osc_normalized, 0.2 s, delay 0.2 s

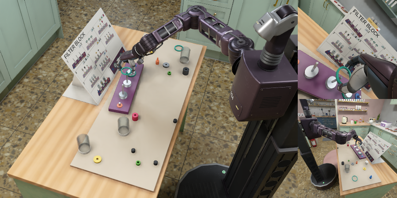R 484 -383 133, 0 0 -100, 89 -46 0, 49, tips 13 10 105, 20 71 106, 5 72 105, -8 34 53, -18 33 48. Base. Camera 562 749 1168, -11 -67 -74, -99 13 4

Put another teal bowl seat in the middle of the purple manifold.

[-0.013, 0.011, -0.040, -0.001, 0.011, -0.001, -0.15, 0.006, 0.003, 0.000, 0.000, 0.000, 0.000, 0.000, 0.000, 0.000, 0.000, 0.000, 0.000, 0.000, 0.000, 0.000, 0.000, 0.000, 0.000]
